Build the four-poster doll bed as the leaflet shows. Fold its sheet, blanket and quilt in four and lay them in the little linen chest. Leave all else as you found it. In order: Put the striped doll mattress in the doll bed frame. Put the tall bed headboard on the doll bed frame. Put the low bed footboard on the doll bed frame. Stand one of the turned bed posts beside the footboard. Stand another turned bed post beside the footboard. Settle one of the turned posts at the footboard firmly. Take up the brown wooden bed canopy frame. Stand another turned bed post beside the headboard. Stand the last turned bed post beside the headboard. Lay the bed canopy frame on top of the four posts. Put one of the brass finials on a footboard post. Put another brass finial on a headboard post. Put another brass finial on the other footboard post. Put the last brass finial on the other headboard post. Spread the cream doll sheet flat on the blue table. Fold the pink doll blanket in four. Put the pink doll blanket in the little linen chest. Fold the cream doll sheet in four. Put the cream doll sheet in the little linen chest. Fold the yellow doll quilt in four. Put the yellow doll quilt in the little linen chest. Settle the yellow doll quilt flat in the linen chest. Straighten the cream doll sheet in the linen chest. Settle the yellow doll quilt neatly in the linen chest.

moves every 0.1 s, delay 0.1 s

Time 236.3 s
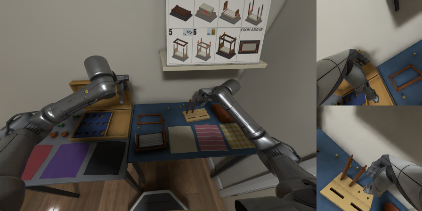C546 R573633385491600504471494595032t515526634i526575636m507575635r489544571e618616283 L457602367507600501505500400102t509508633i525390635m506389635r489389631e384591304 E496545

L534529500500500498500
L531531501501500498500i500501501
L527535502e518519501
L523537502m500501500
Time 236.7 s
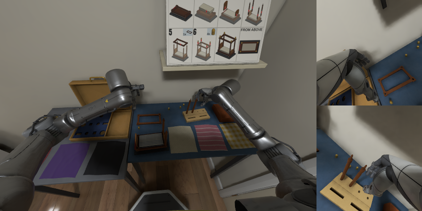C546 R573633385491600504471494595032t515526634i526575636m507575635r489544571e618616283 L471614367510600501505500400102t509508633i525389635m506390635r489389631e394600306 E496545

L517540503500500499500t500499501i500501500
L513542503
L510541503
L508537503r500501500
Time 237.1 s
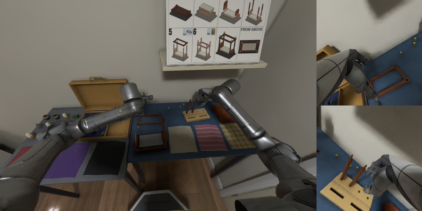C546 R573633385491600504471494595032t515526634i526575636m507575635r489544571e618616283 L478631369510599500506500400100t509507634i525391636m506391635r489389631e399608303 E496545

L506532502
L505526502e505509495
L504520501
L503513501
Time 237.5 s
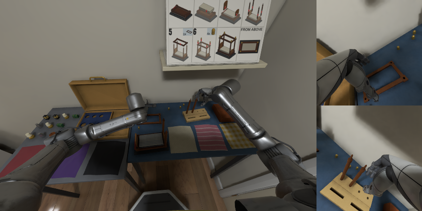C546 R573633385491600504471494595032t515526634i526575636m507575635r489544571e618616283 L481644370510599500506500400100t509507634i525391636m506391635r489390631e401612301 E496545

L501507500
hold
hold
hold
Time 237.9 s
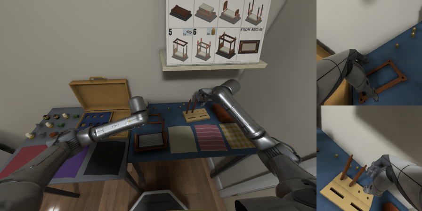C546 R573633385491600504471494595032t515526634i526575636m507575635r489544571e618616283 L482647370510599501506500400100t509507634i525391636m506391635r489390631e402613300 E496545

hold
hold
L498498498
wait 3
L499505499r500501500
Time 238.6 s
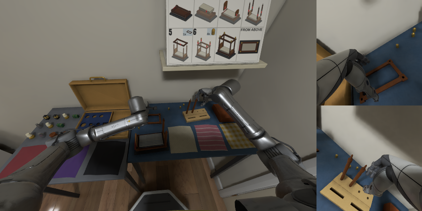C546 R573633385491600504471494595032t515526634i526575636m507575635r489544571e618616283 L481647370510599501506500400100t509507634i525391636m506391635r489390631e401613300 E496545

L499510499t500495501i500503501m500502500
L499514499500501500500t500500499i500501500r500501500
L499515499t500499500i500501500m500501500r500501500
L499515499t500493501i500505500m500503500
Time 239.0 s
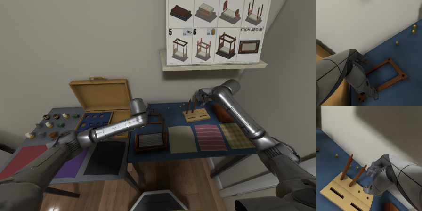C546 R573633385491600504471494595032t515526634i526575636m507575635r489544571e618616283 L481652370510599500505500400096t509505634i525392636m506392635r489391631e402615298 E496545

L499512499t500499500i500499500m500501500
L499507499t500494500i500501500m500502500
Lt499504499i500498499m500499500
hold
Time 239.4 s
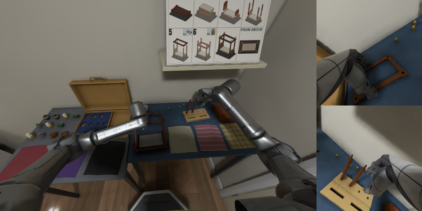C546 R573633385491600504471494595032t515526634i526575636m507575635r489544571e618616283 L481655370510599500505500400090t510500635i525394636m506394635r489392631e402617297 E496545

hold
hold
L499500499
L499501499
hold
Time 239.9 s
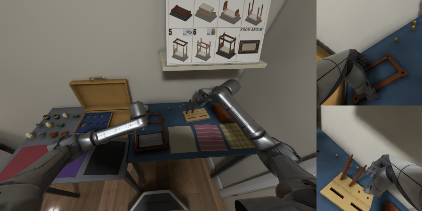C546 R573633385491600504471494595032t515526634i526575636m507575635r489544571e618616283 L481656370510599500505500400095t510504634i525393635m506393635r489392631e402617297 E496545

L500501499
L499501500
L499501499
L499501499
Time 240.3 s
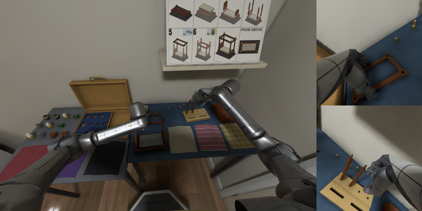C546 R573633385491600504471494595032t515526634i526575636m507575635r489544571e618616283 L481656370510599500505500400095t510504634i525393635m506393635r489392631e402617297 E496545

hold
L499501499
L499501499
L499501499
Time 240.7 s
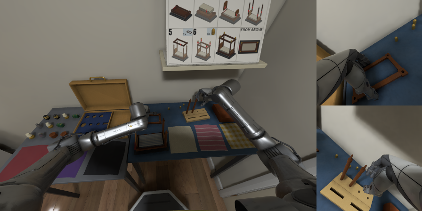C546 R573633385491600504471494595032t515526634i526575636m507575635r489544571e618616283 L481657370510599500505500400095t510504634i525393635m506393635r489392631e402618297 E496545

L500501500
hold
L499502499
L499503499m500499500
Lm500498501
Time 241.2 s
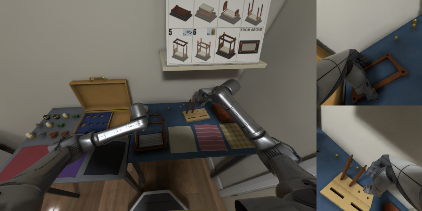C546 R573633385491600504471494595032t515526634i526575636m507575635r489544571e617616283 L481658371510599501505501400095t510504634i525393635m506394635r489392631e402618297 E496545

Lm500498501
hold
L499500499
Lm500497501
hold
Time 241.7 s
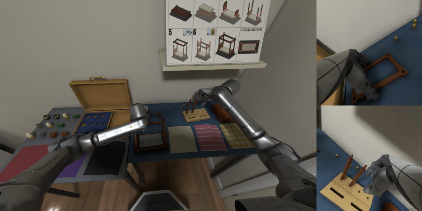C546 R573633385491600504471494595032t515526634i526575636m507575635r489544571e617616284 L481657371510599501505501400095t510505634i525393635m506393635r489392631e402618297 E496545

L499500499500500500500
Lm500498500
hold
L500500499499500499500t500498499i500504500m500501499r500504500
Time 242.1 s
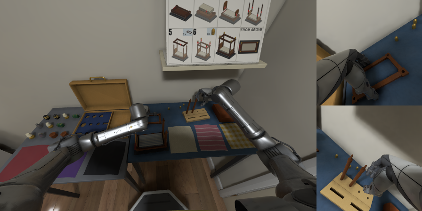C546 R573633385491600504471494595032t515526634i526575636m507575635r489544571e618616283 L481657371510599502505501400096t510505634i525393635m507392636r489392631e402618296 E496545

Lt501495500i500508501m500505500r500507500
Lt501492500i500510500m500509500r500509500
Lt502490500i500510500m500512500r500510500
Lt500501500i500498500m500512500r500510500
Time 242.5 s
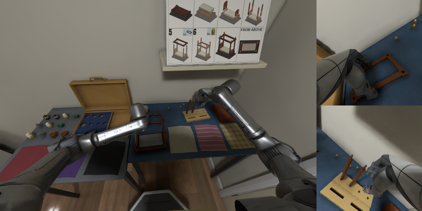C546 R573633385491600504471494595032t515526634i526575636m507575635r489544571e618616283 L481657371511599501505501400083t510500634i525401635m507399635r489401631e402618296 E496545

Lt500501500m500512500r500499500
L499500499t501493501i500503500m500499500r500501500
Lt501486501i500508500m500498500r500501500
Lt502482501i500508500
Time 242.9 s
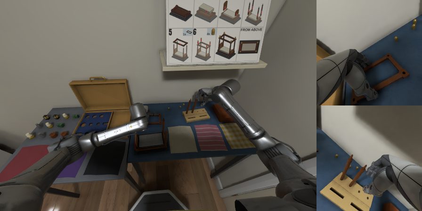C546 R573633385491600504471494595032t515526634i526575636m507575635r489544571e618616283 L481657370511599501505501400082t510501633i525402635m507402635r489402631e402618296 E496545

Lt501485501m500501500
Lt501487501m500502500
Lt501487501
Lt501487501
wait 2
L499496499
L499492499
L499489499
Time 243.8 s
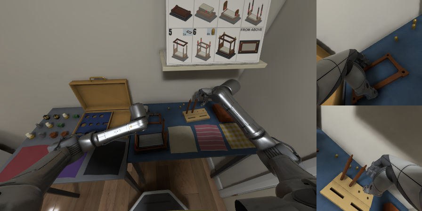C546 R573633385491600504471494595032t515526634i526575636m507575635r489544571e618616283 L481657370511599501505501400082t510500634i525402635m507401635r489402631e402618297 E496545

L500488499
L500488499
L500489499
L499493499
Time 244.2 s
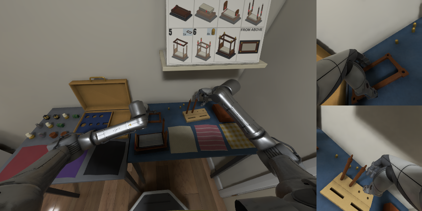C546 R573633385491600504471494595032t515526634i526575636m507575635r489544571e618616283 L481652370511599501505501400082t510500634i525402635m507401635r489402631e402616298 E496545

hold
hold
hold
L499492499
L499485499
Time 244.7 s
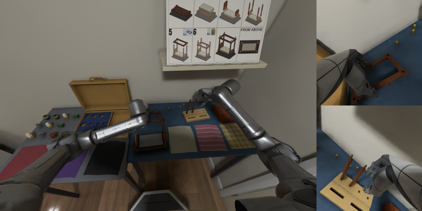C546 R573633385491600504471494595032t515526634i526575636m507575635r489544571e618616283 L481651370511599501505500400082t510500634i525402635m507401635r489402631e402616298 E496545

L499478500
L499473499
L497469498e497485511
L493468497
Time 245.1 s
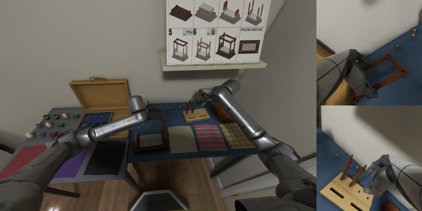C546 R573633385491600504471494595032t515526634i526575636m507575635r489544571e618616283 L481642370511599501505500400082t510500634i525402635m507401635r489402631e401612301 E496545

L485470495
L479475492
L472480490
L470486489
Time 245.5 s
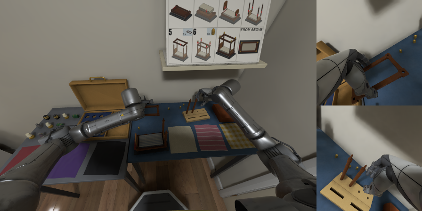C546 R573633385491600504471494595032t515526634i526575636m507575635r489544571e618616283 L475631368511599501505501400082t510500634i525402635m507401635r489402631e394607301 E496545

L468490488
L467491489e473490486
L467490489
L468490489
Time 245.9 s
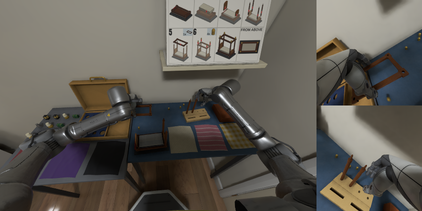C546 R573633385491600504471494595032t515526634i526575636m507575635r489544571e618616283 L462627364511599501505501400082t510500634i525402635m507401635r489402631e383604294 E496545

L469490488
L468490488
L468490488
L468491488
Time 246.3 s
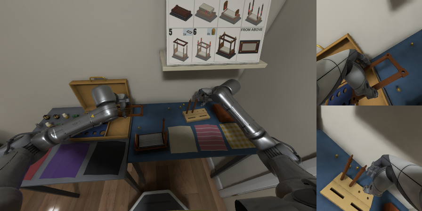C546 R573633385491600504471494595032t515526634i526575636m507575635r489544571e618616283 L449623360511599501505501400082t510500634i525402635m507401635r489402631e372600286 E496545

L468490489
L468490489
L468490489
L469491488
